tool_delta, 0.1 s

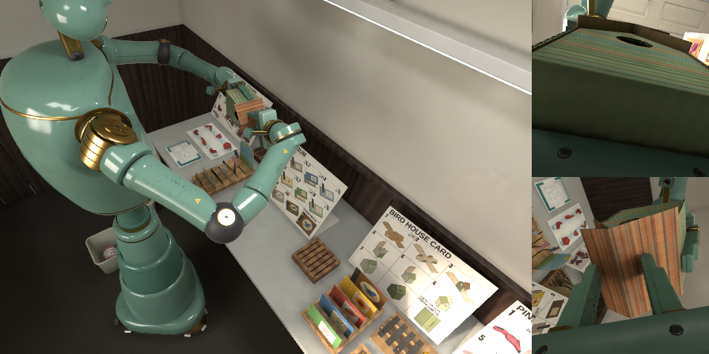R -3 612 824, -47 37 80, -20 -93 32, 39. L -18 611 883, 48 1 -88, 0 100 2, 91. Base. Camera 1981, 5 72 69, 100 -6 0

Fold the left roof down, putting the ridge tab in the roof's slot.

R501505503500500500499 L500498501502500500496 B500500500
